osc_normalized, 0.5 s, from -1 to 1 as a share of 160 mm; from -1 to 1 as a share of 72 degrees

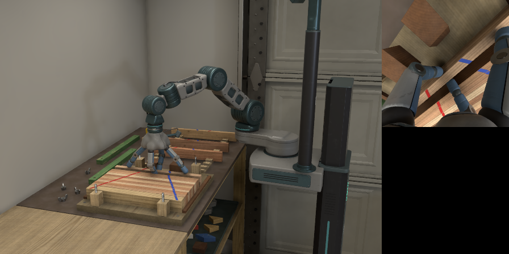R 470 393 71, -1 1 -100, -7 100 1, 18, tips 0 -20 157, 119 0 142, 0 17 156, -119 0 142. Base. Camera -253 1741 679, 38 -88 -27, -92 -39 -1

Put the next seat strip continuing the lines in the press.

[0.030, -0.282, 0.342, -0.009, -0.003, 0.000, 0.74, 0.000, 0.002, 0.003, 0.023, 0.000, -0.019, 0.000, 0.011, 0.001, -0.019, 0.000, -0.013, 0.000, 0.000, 0.000]
